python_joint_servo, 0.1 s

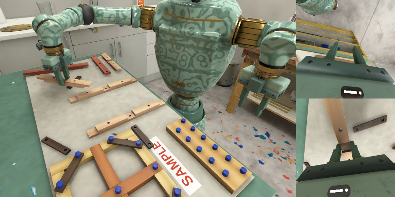R joints 109 54 -95 83 -122 111 66, 567 -363 78, 0 0 -100, -96 -29 0, 29. L joints 115 76 -91 131 140 -119 73, 382 320 110, 0 0 -100, 40 92 0, 46. Torso joints 240. Base. Camera 912 264 454, -68 -42 -60, -53 85 1
right.servo_j([1.905, 0.944, -1.659, 1.454, -2.128, 1.936, 1.156])
right.gripper.move(0.029)
left.servo_j([2.009, 1.334, -1.587, 2.291, 2.446, -2.081, 1.266])
left.gripper.move(0.046)
torso.move(0.240)
base.move(0.000, 0.000, 0.000)

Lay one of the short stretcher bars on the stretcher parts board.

right.servo_j([1.877, 0.845, -1.624, 1.415, -2.145, 1.948, 1.377])
right.gripper.move(0.000)
left.servo_j([2.008, 1.335, -1.587, 2.291, 2.446, -2.080, 1.264])
